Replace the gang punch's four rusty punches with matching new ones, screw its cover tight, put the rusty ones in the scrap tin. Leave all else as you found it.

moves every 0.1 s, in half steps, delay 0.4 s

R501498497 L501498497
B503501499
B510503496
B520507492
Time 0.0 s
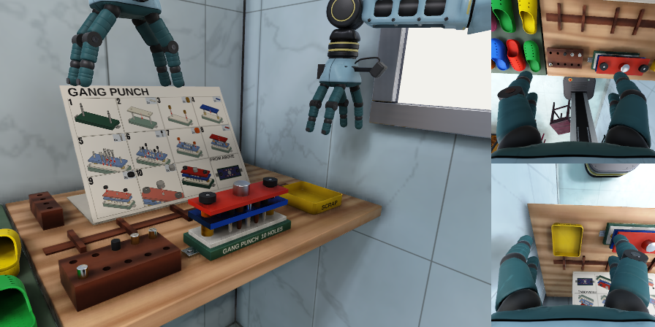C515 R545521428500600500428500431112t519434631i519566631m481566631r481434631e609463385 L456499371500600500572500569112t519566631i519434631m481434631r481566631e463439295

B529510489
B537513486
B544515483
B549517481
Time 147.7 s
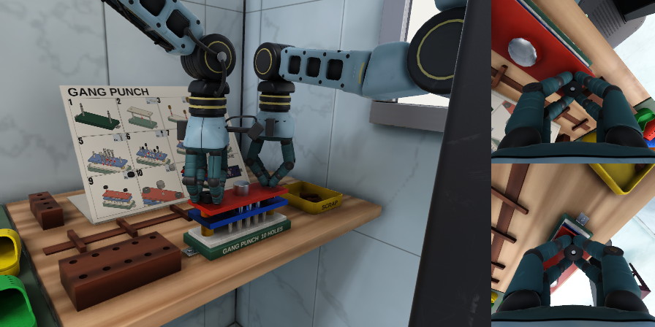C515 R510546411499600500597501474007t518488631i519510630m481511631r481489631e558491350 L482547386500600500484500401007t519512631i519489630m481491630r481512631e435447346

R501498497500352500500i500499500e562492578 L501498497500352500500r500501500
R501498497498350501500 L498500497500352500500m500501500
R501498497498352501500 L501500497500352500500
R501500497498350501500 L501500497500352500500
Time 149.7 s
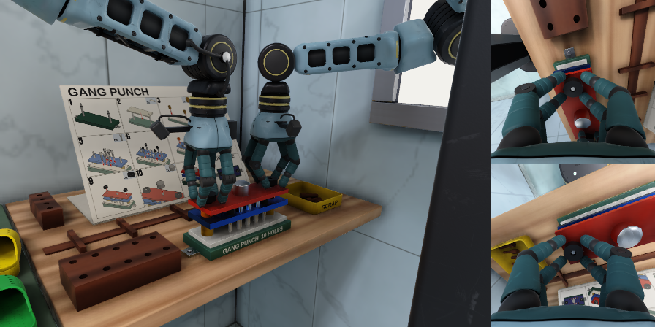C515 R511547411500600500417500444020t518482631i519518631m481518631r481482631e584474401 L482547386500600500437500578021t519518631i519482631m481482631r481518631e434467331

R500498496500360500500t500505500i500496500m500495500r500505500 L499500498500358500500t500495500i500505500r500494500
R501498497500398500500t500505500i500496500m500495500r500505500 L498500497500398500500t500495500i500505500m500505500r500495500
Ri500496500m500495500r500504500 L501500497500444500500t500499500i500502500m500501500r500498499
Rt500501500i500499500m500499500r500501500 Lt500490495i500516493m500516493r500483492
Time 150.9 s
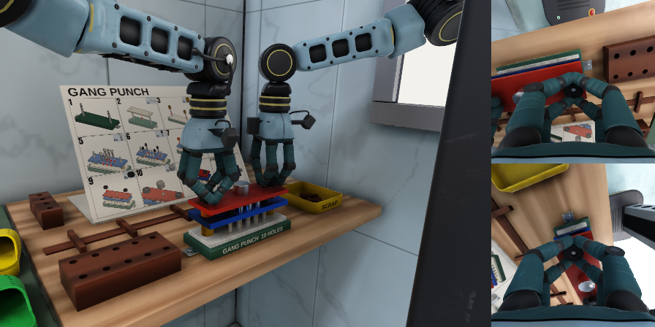C515 R510547411500600500539500408000t519493629i519508629m481509630r481492629e583467409 L482547386500600499412500452000t520502626i519496628m481498626r481504628e439476325

R501496497500646500500t499511495i500483491m500481490r500518491 L499496498500646500500t498494497i500516491m500512493r500482490
R501496497500648500500t499512494i500482490m500480489r500519490 L499496498500646500500t499495498i500514493m500510495r500485492
R501496497500646500500t499511495i500483491m500481490r500517491 L499496498500646500500t499497499i500512494m500508496r500487493
R501496497500646500500t499509496i500485493m500485492r500513493 L499496498500646500500t499498500i500510496m500506497r500489495
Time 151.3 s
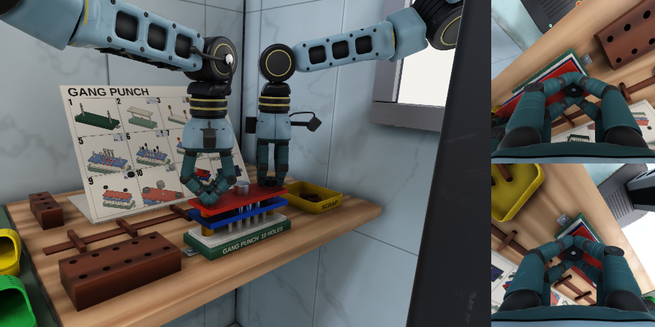C515 R510547411500600500482500402000t519494629i519507629m481507629r481495629e584470405 L482547386500600500400500508000t520502627i519495628m481499627r481504629e436472328

R501496497502646499500t499508497i500488495m500487494r500510495 L499496498500646500500t499499500i500508496m500504498r500492496
R501498497502648499500t499506498i500490496m500489495r500508496 L499496498500648500500t499501501i500506498m500502499r500495498
R501498497502648499500t499505498i500492496m500492496r500506497 L500498500500648500500t499502501i500504498m500501500r500497498
R501498497500648500500t500503499i500495498m500494498r500504499 L500498500500648500500t499502501i500502499m500499500r500498499
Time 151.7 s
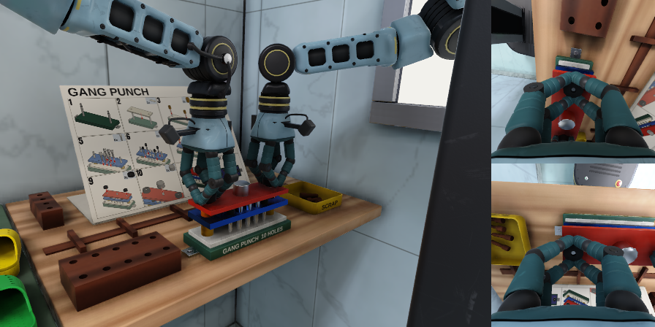C515 R510547411500600500416500446000t519494629i519506629m481506629r481497628e584475399 L482547386500600500438500579000t520503628i519494629m481498628r481505629e434466332

R499498498500646500500t500501499i500497498m500496498r500502499 L500498500500646500500t499503502i500502500m500498501r500499500
R502498499500646500500t499501500i500498500m500498499r500501500 L502498499500646500500i500501500m500498501r500499500
R501498497502646499500t499500500i500499500m500498499r500500499 L502498499500646500500t499504502i500501500m500498501r500501500
R501498497502646499500t499500500i500500501m500499500r500499500 L499498498499648498500i500501500m500498501
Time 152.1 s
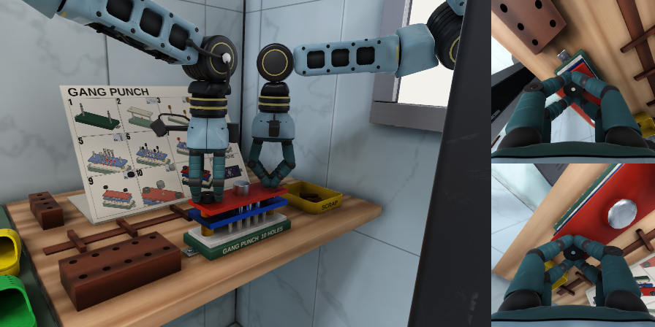C515 R510547411500600500403500526000t519494630i519507629m481506630r481496629e583480392 L482547386500600500516500599000t520504628i519493630m481496629r481506630e433461336

R501500497502646499500m500499500 L499500498499648498500m500498501r500501500
R502500499502646499500i500501500m500499500r500499501 L499500498499646498500m500497501
R501500497502648499500t499500500m500501500 L500500500500646500500i500500499
R501500497502648499500 L500500500500646500500r500501500
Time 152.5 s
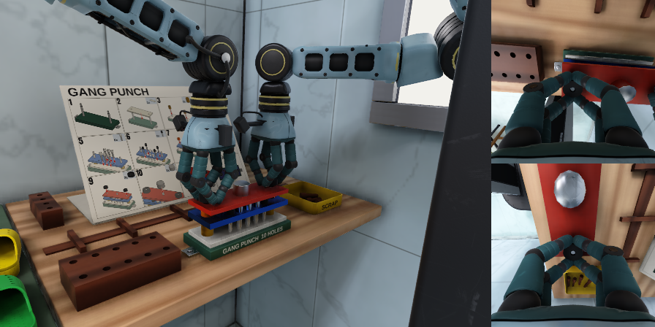C515 R510547411500600499453501588000t519493630i519507630m481507630r481494630e581485382 L482547386499600500583500555000t520506630i519492631m481495629r481506630e433457339

R501500497502648499500i500502500r500499500 L500500500500648500500
R499500498500646500500t500499500 L500500500500648500500t499501500
R500500500500646500500 L500498500500648500500
R499500498502646499500m500499500 L502498499500646500500i500500501
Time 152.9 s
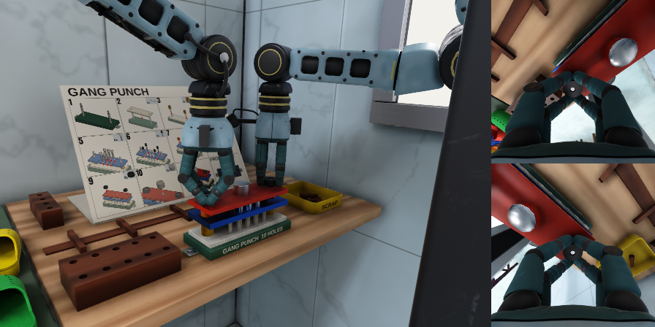C515 R510547411500600499533501594000t519492630i519508630m481508631r481493630e575490370 L482547386500600500597500476000t519507630i519492630m481495629r481507630e433453342

R499500498502646499500t500502499i500497499m500496498r500503499e434498434 L502498499499646498500i500502500m500498501r500499500
R499500498502624499500t500502500i500498500m500497499r500502500 L502500499499626498500i500501500m500497501r500500501
R500498500502588499500t500497500i500503500m500502499r500496500 L502500499500588500500t500505501i500496501m500493502r500504501
R500498500502524499500t499492501i500508501m500508501r500490501 L502500499500524500500t500509501i500491501m500489502r500509501
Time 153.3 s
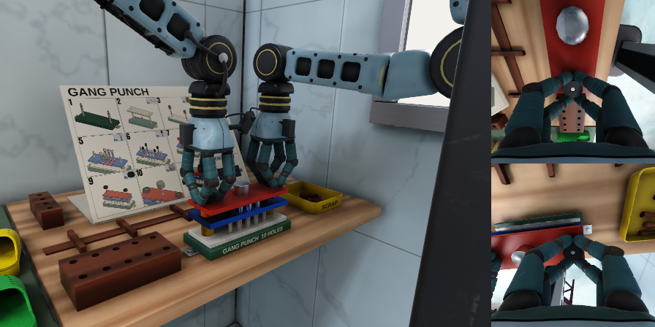C515 R511547411499600499592501539001t519491630i519508630m481509630r481493630e565492358 L482547386500600500548500412000t519508630i519492630m481495629r481508630e434449345

R500498500502452499500t499490501i500510501m500510501r500489501 L502500499500452500500t500509501i500490501m500488502r500510501
R500498500500396500500t499492501i500510501m500510501r500489501e553506550 L502500499500396500500t500508500i500491500m500488501r500508500
R502500499500364500500i500505501m500505501r500494501 L502498499500366500500t500503500i500496500
R502500499500354500500t500499500m500502500r500498500 L501498497500356500500m500497500
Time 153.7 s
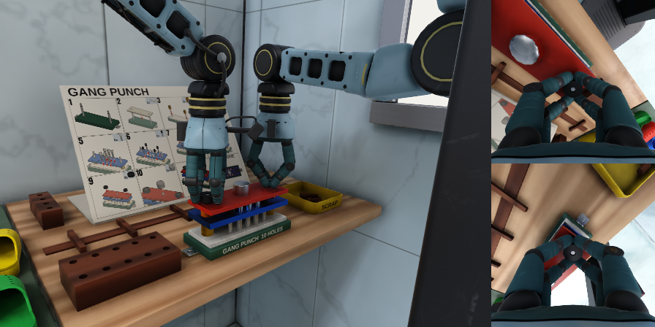C515 R510547411499600500597500475002t519491630i519509630m481509630r481493630e558491351 L482547386500600500485500401003t519510631i519491631m481493630r481509631e435447346

R501500497500350500500 L501498497500354500500
R501498497498350501500 L500500496500352500500m500501500e496516489
R501498497498350501500 L499500498500352500500
R501498497498352501500 L501500497500350500500m500501500
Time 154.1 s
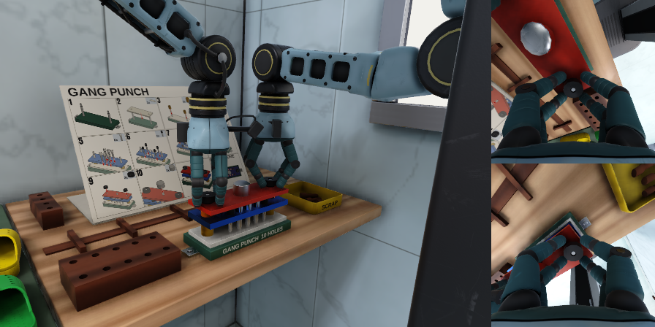C515 R510547411500600500596500527021t518482631i519518631m481518631r481482631e567492359 L482547386500600500537500407021t519518631i519482631m481481631r481518631e434449344

R501500497498352501500 L502500499500350500500
R501500497498352501500e538472580 L501498497500352500500
R502498499498352501500 L499498498501352502500
R502498499498352501500 L500500496500352500500
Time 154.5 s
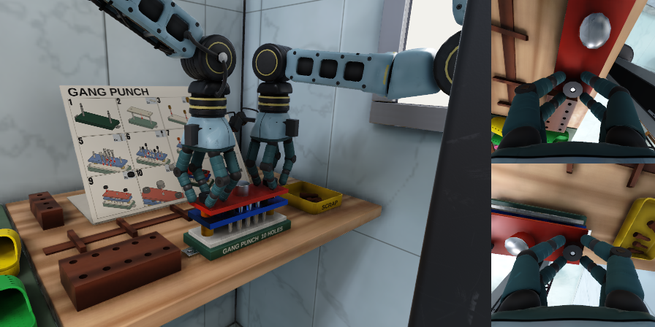C515 R510547411500600500544500590021t518482631i519519631m481518631r481482631e575489371 L482547386500600500594499465020t519518631i519482631m481481631r481518631e433452342

R502498499498352501500 L499500498500352500500
R501498497500352500500 L501500497500352500500
R501498497500352500500 L501500497500352500500
R501498497500352500500 L501498497500352500500
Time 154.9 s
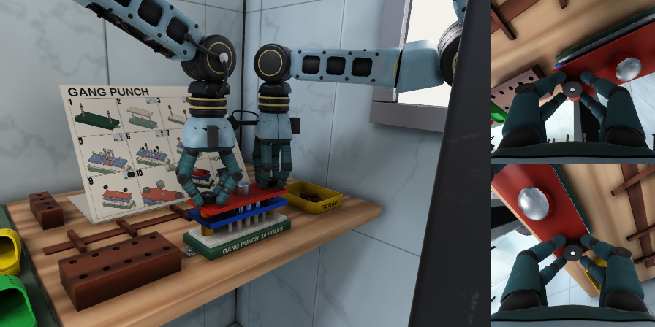C515 R510547411500600500463500593020t518482631i519519631m481518631r481482631e581485383 L482547386500600500589500546020t519518631i519482631m481482631r481518631e432456339

R501500497500352500500 L501500497500352500500
R499500498500352500500 L499500498500352500500
R499498498499352498500 L498500497498350501500
R499498498499352498500 L499498498500350500500
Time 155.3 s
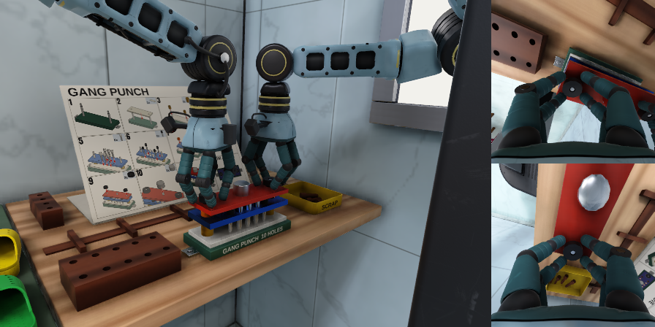C515 R510547411500600501406500534020t518482631i519519631m481518631r481482631e584479393 L482547386501600500526500597020t519518631i519482631m481482631r481518631e433461336

R502498499499352498500 L501498497500352500500
R501498497498352501500 L501500497501352502500
R501498497498352501500 L501500497500352500500
R501498497500352500500t500506500i500494500m500495500r500504500 L498500497500352500500t500495500i500505500m500505500r500495500
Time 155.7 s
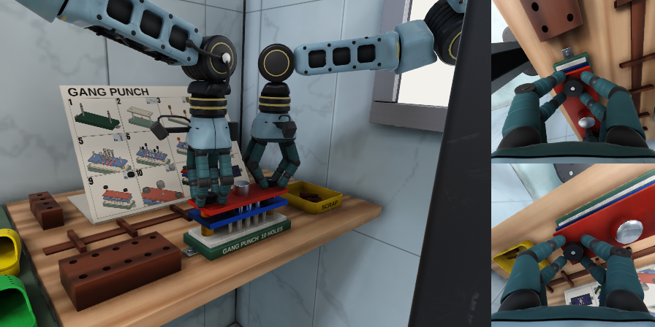C515 R510547411500600501411501453020t518482631i519519631m481518631r481482631e584474400 L482547386500600500445500584020t519518631i519482631m481482631r481518631e434467332

R501500497500352500500 L498500497500352500500
R501500497500376500500i500494500m500495500r500504500 L498500497500376500500t500495500i500505500
R499498498500422500500t500505500i500494500m500495500r500504500 L501500497500420500500t500495500i500505500m500505500r500495500
R499498498500464500500i500496500m500495500r500504500 Li500504500m500505500r500495500
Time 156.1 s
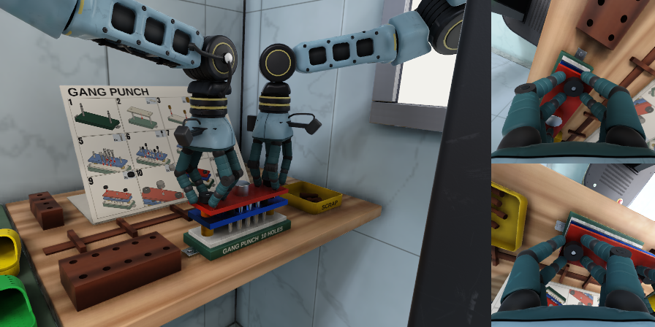C515 R511547411500600500475500403020t518482631i519518631m481518631r481482631e584469406 L482547386500600500401500516020t519518631i519482631m481482631r481518631e437472328

Rt500501500i500499500m500498500r500502500 L501500497t500494498i500509497m500509497r500491497
Rt500505498i500492496m500493497r500507497 Lt500492497i500511496m500511496r500490496
Rt500501500i500498499m500498500r500504500 Lt500491496i500511495m500512495r500489495
Rm500498500 Li500510495m500512495r500489495
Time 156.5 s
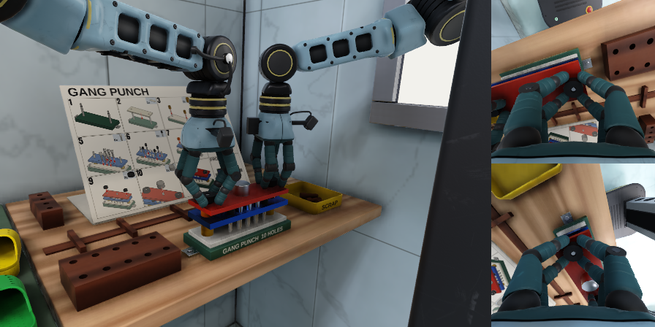C515 R511547411500600500537500407006t518489631i519512632m481513631r481487631e583466409 L482547386500600500411500454008t519512631i519488631m481488631r481513631e439475325

Rt500499501m500498500r500503501 Li500509496m500509496
Rr500504500 L499496498i500508497m500507497r500491497
Rm500497499 L498496497t499496499i500507497m500506497r500492497
Rt501499499r500504499 Lt499497499r500493497
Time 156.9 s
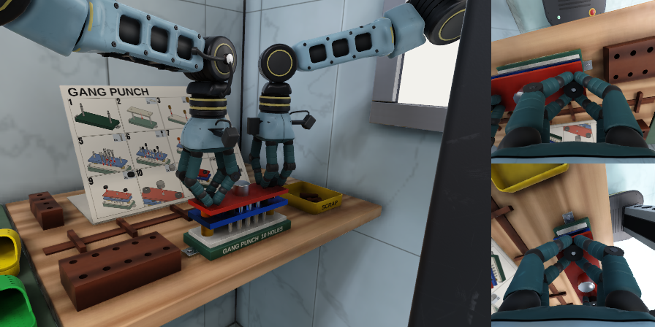C515 R510547411500600500540500408001t518491631i519509630m481511631r481489631e583466409 L482547386500600500413500451000t519507630i519493630m481493630r481509630e439476325

Rm500496499 Li500506497m500505498
Ri500500501 Lt500498499i500505498m500504498r500495498
Rr500504498 Lt500499500i500503499m500502499r500496499
Rt499501501 Lm500502499r500497499
R501500497500508500500m500496499 L499498498501508502500t499500500i500502499m500501499r500498499
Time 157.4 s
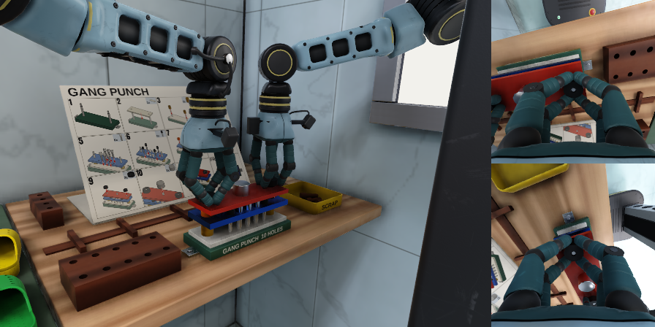C515 R510547411500600500539500408003t519490631i519509631m481511632r481490632e583466409 L482547386500600500412500452000t519507630i519493630m481493630r481508630e439476324

R501500497500546500500m500496498 L499498498501546502500
R501500497500590500500r500505498 L501498497500590500500
R501500497500624500500t500500499i500501500 L499498498500626500500i500501499m500501500r500499499
R501500497500640500500m500496498 L499498498500640500500i500502499m500502500r500498499
R501498497500644500500 L499498498500646500500t500499499i500504498m500503499r500496498e479462531
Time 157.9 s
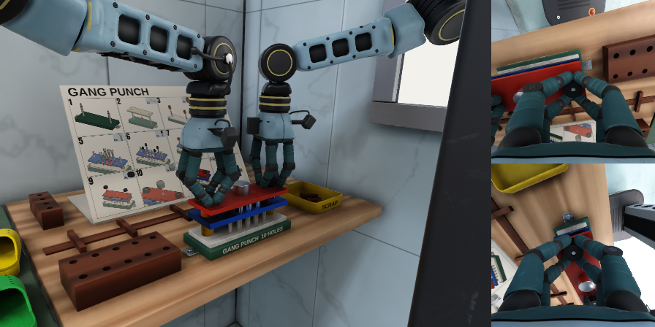C515 R510547411500600500534500406002t518490632i519509631m481510632r481490632e583467409 L482547386500600500410500457000t519507630i519492630m481492630r481509630e439475325

R501498497502646499500r500505498 L499498498500646500500t500498499i500506498m500505498r500494498
R499498498500646500500i500501500m500495499 L499498498500648500500
R499498498500648500500 L499496498500646500500t499496499i500508497m500507497r500493497
R499498498500648500500r500505497 L499496498500646500500r500493497
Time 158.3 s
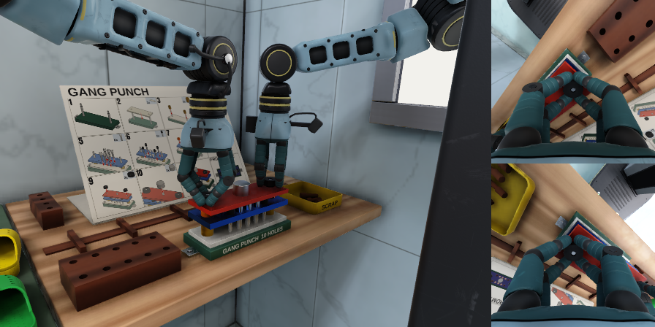C515 R511547411500600500463500407003t518490631i519509631m481510631r481490631e584470405 L482547386500600500404500528000t519507630i519492630m481492630r481509630e436471329

R499500498500648500500m500496498 L501496497500646500500t499497499i500507497m500506497r500494497
R499500498502646499500r500503498 L501498497500648500500t500499499i500505498m500504498r500496498
R499500498502646499500 L501498497500648500500i500503499m500502499r500498499
R501498497502646499500t501500501 L499498498500648500500t499500500i500502499m500501499r500499499
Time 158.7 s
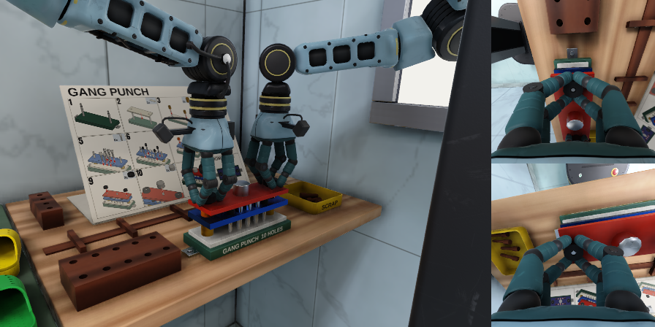C515 R511547411500600500406500465003t518490631i519510631m481509631r481491631e584475399 L482547386500600500456500590000t519506630i519493630m481493630r481508630e433465333

R501498497500648500500i500501500r500502500 L499498498500646500500t499500500r500498499
R501498497500648500500m500498499r500501500 L499496498500646500500t499498499i500504498m500503498r500496498
R501500497500648500500t500501500 L501496497500646500500i500505498m500504498r500495498
R501500497502646499500 L501498497500648500500t500497498i500506497m500506497r500493497
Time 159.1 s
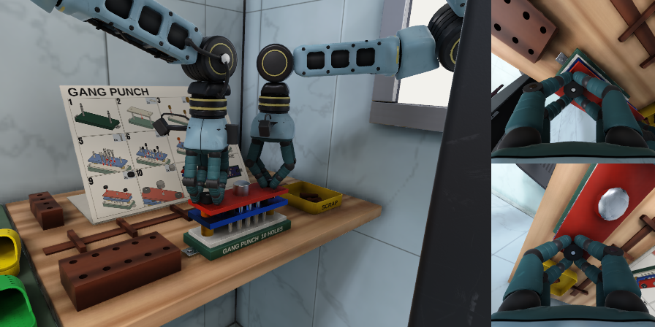C515 R510547411500600500406500535003t518490631i519509631m481508631r481492630e584479394 L482547386500600500526500596000t519507630i519492630m481493630r481509630e433461336

R501500497502646499500m500499500r500501500 L501496497500648500500t500496498i500508496m500507497r500492496
R501500497502646499500t499501499 L501496497500648500500t500495498i500509496m500508497r500491496
R501500497502646499500 L501496497500646500500t499494498i500511495m500510496r500489495
R499500498502646499500m500499500 L501496497500646500500t499496498i500510495m500508496r500490495
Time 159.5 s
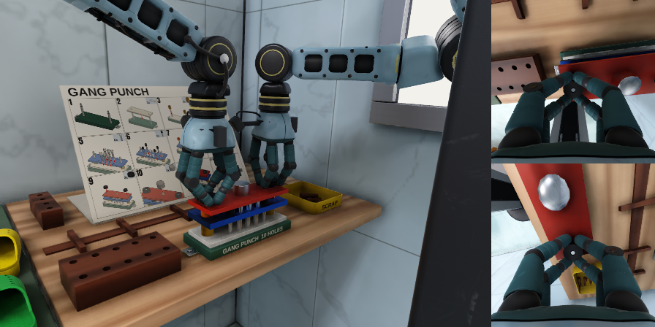C515 R510547411500600499473501596003t519490632i519510631m481508630r481492630e581486382 L482547386500600500593500537000t519507630i519492630m481493629r481508630e433456340

R499498498502646499500m500500499r500500501 L501496497500646500500t499498499i500507497m500505498r500493497
R499498498502646499500m500500499 L501496497500648500500t499499500i500506498m500503499r500494498
R501498497502648499500m500500499r500499500 L501496497500648500500t499500500i500506498m500502499r500495498
R499500498502648499500m500499500r500499500 L501498497498648501500
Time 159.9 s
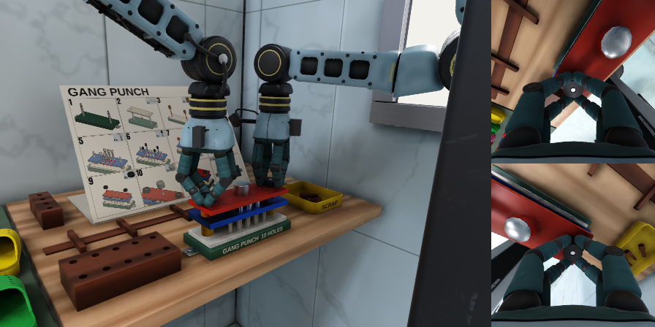C515 R511547411500600499552501585003t519490631i519510631m481508631r481492631e575490370 L482547386500600500590500457000t519505629i519492630m481495629r481508630e433452343

R502500499502640499500m500499500r500498500e434496439 L501498497498640501500t499501500i500504498m500500499r500497499
R501500497502600499500 L501498497498602501500m500499500r500497499
R500498500502556499500t500502499r500497501 L501498497500558500500t499503501i500504498m500497501r500497499
Rr500496501 L501498497500524500500
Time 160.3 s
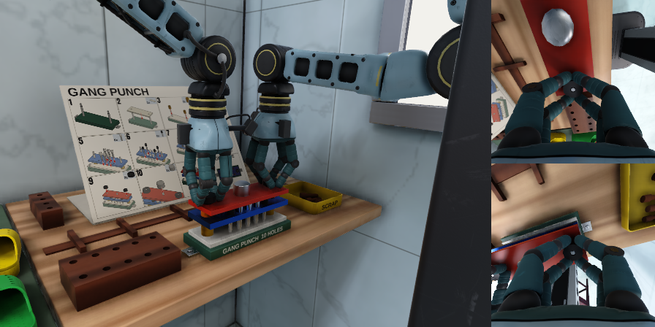C515 R511547411499600499598501519004t518490631i519510631m481510631r481493631e565492357 L482547386500600500530500405000t519505629i519490631m481495629r481509630e434448345

R501500502t500504499r500494502 Li500505499
Rt500505499i500499500 Lt499499500i500508498m500502500r500494498
Rt500505499r500495502 Lt499496499i500511496m500506498r500491497
R502500499500502500500t500496499i500508500m500508500r500488501
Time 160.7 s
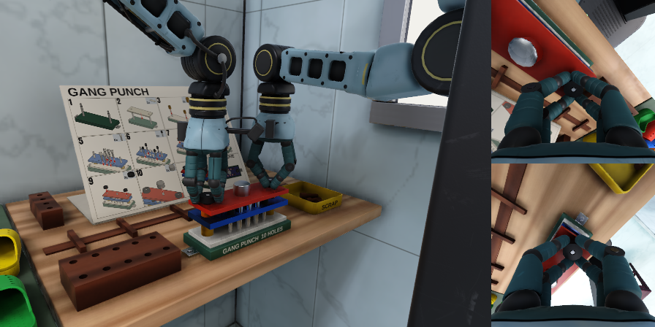C515 R510547411500600500597500475007t518488632i519511631m481510631r481494630e559491351 L482547386500600500486500401000t520506629i519490631m481494629r481509630e435446346

R502500499500508500500t500494499i500509500m500509500r500487500 Lt499498499i500508497m500504499r500494498
R500500500500496500500t500493499i500508500m500510500r500487500 Lt499499499i500506497m500502499r500496498
R499498498500460500500i500503500m500505500 Lt499500500i500504499m500501500r500497499
R499498498500420500500m500501500r500494500 Lt499501500i500503499m500499500r500498499
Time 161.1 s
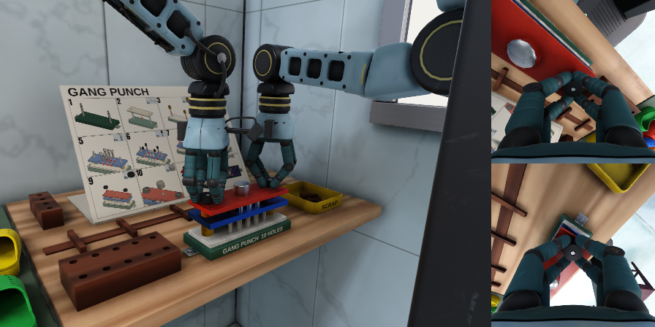C515 R511547411500600500597500474007t519489631i519512631m481511631r481488632e559491351 L482547386500600500485500401000t520506630i519491631m481495629r481507630e435446346

R499498498500394500500r500498500e551504551 Li500502499r500499499
R502498499500382500500t500500501r500503500
R502500499500380500500m500499500r500506500 Lt499501501i500502499m500499501r500499500
R501500497498380501500t500504501i500494500m500495500 Lt499500500i500503499m500501500r500498499
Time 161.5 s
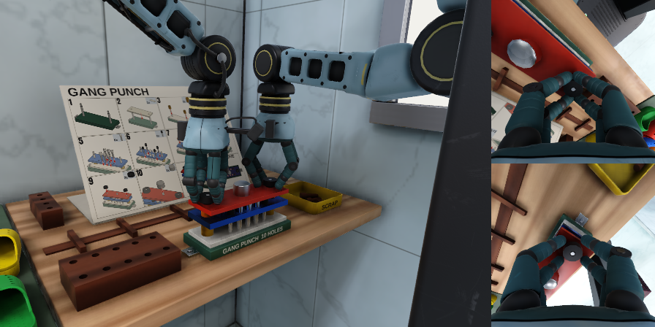C515 R511547411500600500599500490020t519482630i519519631m481519631r481476631e561491353 L482547386500600500485500401000t519507630i519491631m481494630r481508630e435446346

R501500497498380501500t500505500r500506500 Lt499499499i500505498m500502499r500496498
R501498497498394501500t500506500i500494500m500495500r500506500e541490557 Lt499499500i500504499m500501500r500497499
R501500497500428500500t500506500i500494500m500495500r500506500 Lt499500500i500503499
Rm500495500r500506500 Lt499499500i500504498m500502499r500496499
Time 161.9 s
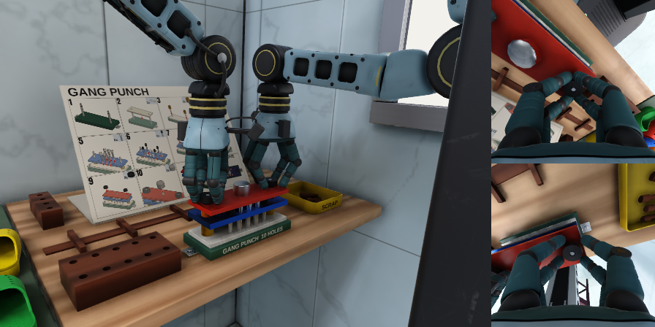C515 R511547411500600500584500554019t519483631i519518631m481518631r481479631e570491362 L482547386500600500485500401000t519507630i519491631m481494630r481509630e435446346

Rr500506500 Lm500501500r500497499
R501500497500512500500t500507497i500490496m500491496r500510496 Lt499500500i500503499r500498499
R501500497500546500500t500508496i500489495m500490495r500511495 Li500502499m500499500
R501498497500582500500t500508496i500489494m500489495r500511495 Lr500499499
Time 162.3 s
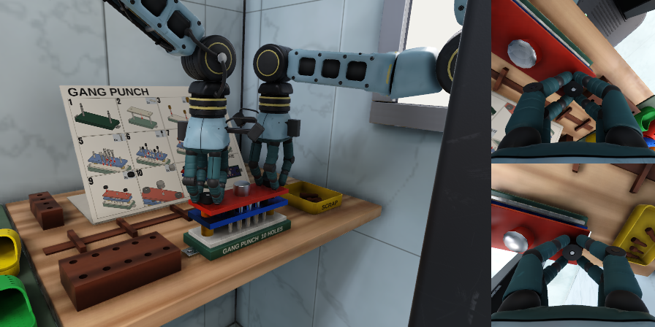C515 R511547411500600500550500586005t519489632i519511631m481512631r481486631e575490369 L482547386500600500485500401000t519507630i519491631m481494630r481508630e435446346

R499498498500604500500t500507497i500489495m500490496r500510496 Lt500501501i500501500r500499500
R499496498500612500500t500508497i500489495
R499496498500614500500i500490496e454504448
R499496498502616499500t499507497i500494497m500491496r500504498
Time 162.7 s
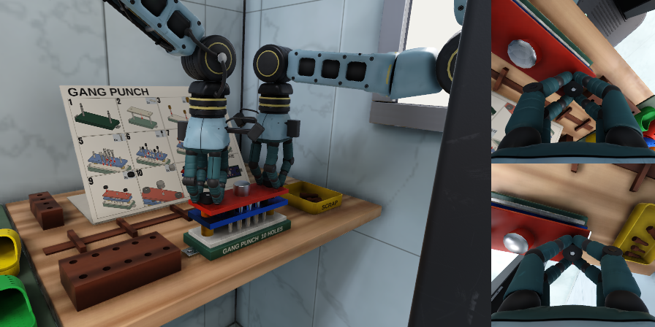C515 R511547411500600500566500575000t519492630i519506630m481507629r481493629e573491367 L482547386500600500485500401000t519507630i519491631m481494630r481508630e435446346

R499498498502616499500t499506498i500496498m500494497r500501499 L501500497m500499501
R499498498502604499500t499504499i500498499m500496499
R499498498500570500500i500499499m500497499r500498500
R502498499t500503499i500501500m500497499r500496501
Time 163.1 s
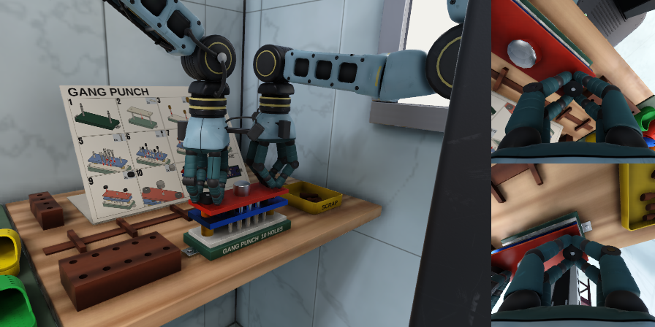C515 R511547411500600499595501530000t519492630i519504629m481508630r481495629e567491360 L482547386500600500485500401001t519508631i519491631m481493630r481508631e435446346

R502498499500514500500m500497499r500495502
Rt500503499m500498499r500494502
Ri500502501
Rt500502500 Lr500501500
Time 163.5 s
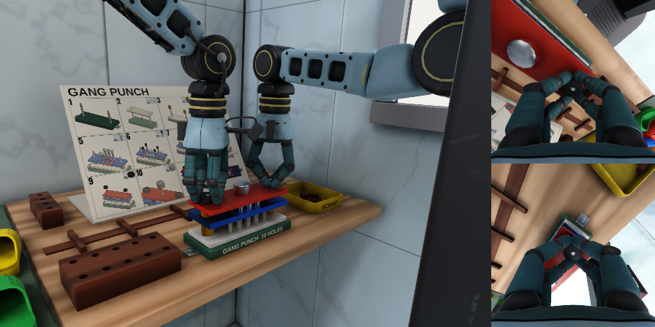C515 R510547411499600500597501478000t519491631i519505630m481510631r481495629e559491351 L482547386500600500485500401002t519508631i519491631m481492631r481508631e435446346

L501500497500506500500t499502500i500500499m500498500r500502500
Rm500499500r500494502 L501500497500510500500t499506500i500495499m500494500r500506500
L501500497500482500500t499509500i500492500m500491501r500509501
L502498499500442500500t500508500i500492500m500491501r500509501
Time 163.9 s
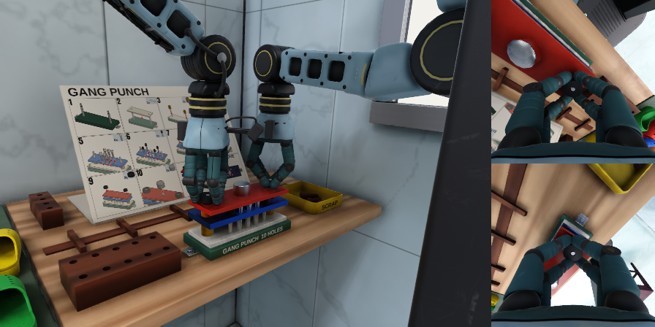C515 R510547411499600500597501476000t519491631i519505630m481510631r481495629e559491351 L482547386500600500485500401002t519508631i519491631m481492631r481508631e435446346

Ri500502501 L500498500500404500500i500493500m500493500
L500500500500386500500i500497500m500497500r500503500
L501500497500380500500
L501500497500380500500t500497500i500503500m500504500r500495500
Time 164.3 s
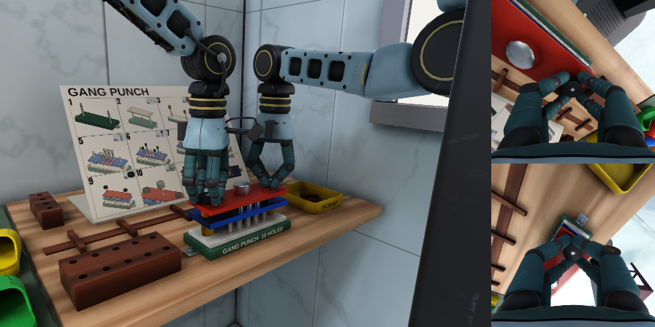C515 R510547411499600500597501476000t519491631i519505630m481510631r481495629e559491351 L482547386500600500493500400015t518516631i519484631m481485631r481515631e435447346

Ri500502500 L501498497500380500500t500495500i500504500m500505500
L501500497500382500500i500505500m500505500r500495500
L501500497500410500500t500495500i500504500m500505500r500494500
L502500499t500496500i500504500m500504500
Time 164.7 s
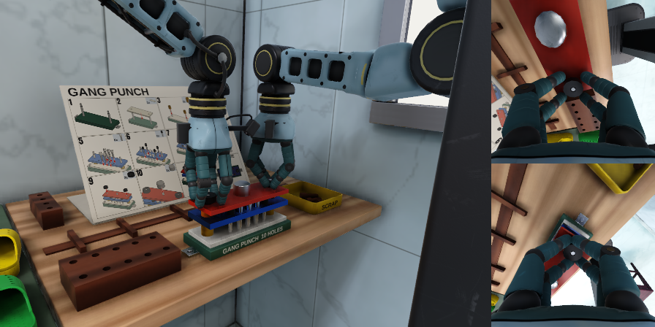C515 R510547411499600500597501476000t519491631i519505630m481510631r481494629e559491351 L482547386500600500555500416020t519517631i519482631m481483631r481517631e434449345

L502500499500478500500t500499500i500505500r500497500
L500498500501496502500t500493497i500510496m500511495r500490495
L500498500501528502500t500492496i500512495m500513494r500488494
L502498499500564500500i500510495m500511494
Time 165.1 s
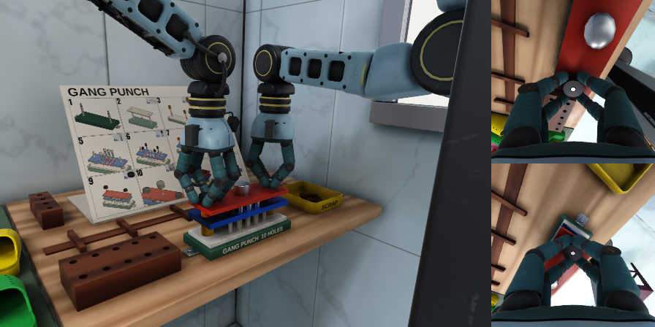C515 R510547411499600500597501476000t519491631i519505630m481510631r481494629e559491351 L482547386500600500590499456009t519512631i519487631m481488631r481511631e433452343

L502498499500596500500t500492496i500511494m500511494r500488493
L500498500500610500500t499490495i500516491m500514492r500483490
L502498499500616500500t499488494i500522488m500517490r500478487
L502496499500616500500t499487493i500526485m500521487r500474484
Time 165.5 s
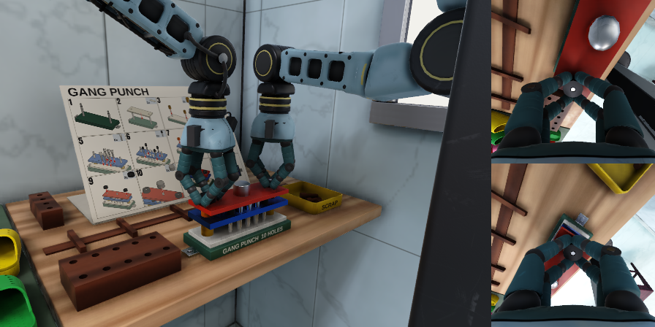C515 R510547411499600500597501476000t519491631i519505630m481510631r481494629e559491351 L482547386500600500585500448002t519509630i519491630m481494629r481508630e434451343

L502496496500616500500t499491495i500519490m500516491r500480489
L502494496500614500500t498494497m500512493
L502496496499588498500t498497499i500517491m500510495r500480489
L502496496499552498500t498499500i500517492m500507496r500480490
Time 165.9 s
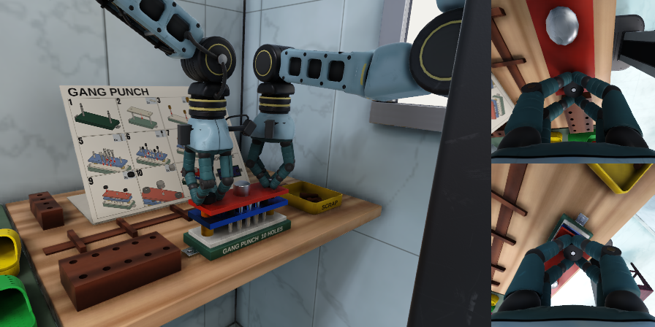C515 R510547411499600500597501476000t519491631i519506630m481510631r481494629e559491351 L482548386500600500539500408000t520502627i519494628m481500626r481506629e434449345

Lt498502502i500514494m500503499r500483492
L502498496500508500500t498504502i500511495m500500501r500485494
Lt498506503i500509496m500497502r500487495
Lt498507504i500507498m500495503r500489496
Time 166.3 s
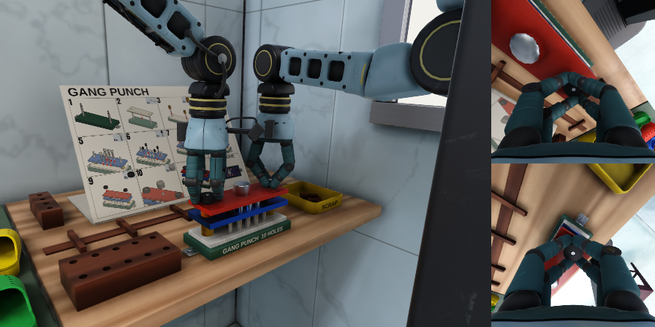C515 R510547411499600500597501476000t519491631i519506630m481510631r481494629e559491351 L482547386500600500488500401000t520498625i519490630m481503625r481510631e435447346

Rt500501500r500497501 Lt499507504i500506498m500494504r500491497
R502498499t500501500i500501500m500499500r500499500 Lt499512504i500501499m500489504r500496498
R502496499t500498500i500502500m500502500r500498500 L501498495t499518505i500494500m500481505r500504499
Rt500496500i500504500m500504500r500496500 Lt499521505i500491500m500478505r500508499
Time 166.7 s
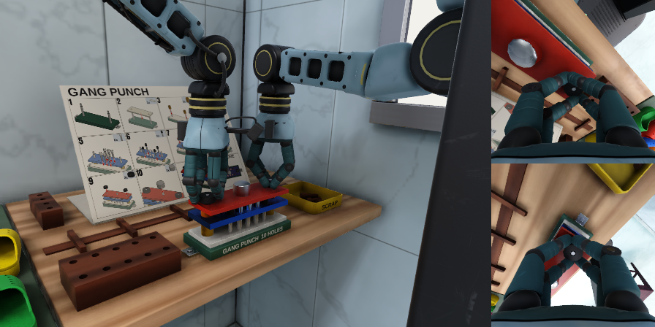C515 R510547411499600500597501476000t519491631i519506630m481510631r481494629e559491351 L482547386500600500485500401000t520498626i519490631m481503625r481511632e435446346

R500492500t500498500i500502500m500502500r500498500 L501494495t499521505m500477506r500507499
R500478500t500497500i500504500m500503500r500496500 L501484495t499530505i500488500m500466506r500512499
R496460505t500486500i500518501m500512500r500483501e495502512 L499472494t498527503i500492500m500464506r500509500
R486438515t500485500i500524501m500512500r500477501 L496452493t499509500i500494500m500471503
